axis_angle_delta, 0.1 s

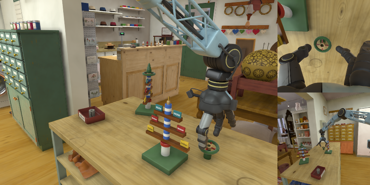R 537 -726 85, 2 0 -100, 92 -40 2, 81, tips 0 -53 176, 30 122 159, 0 51 178, -30 125 157. Camera -91 -700 431, 89 34 -31, 37 -93 1

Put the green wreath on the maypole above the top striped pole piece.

position: -0.1 0.0 -0.2; rotation: -0.21 -0.98 0.00 2.1; gripper: 8.2; thumb: 0.0 0.0 0.0; index: 0.0 0.3 -0.3; middle: 0.0 0.0 0.0; ring: 0.0 0.0 0.0
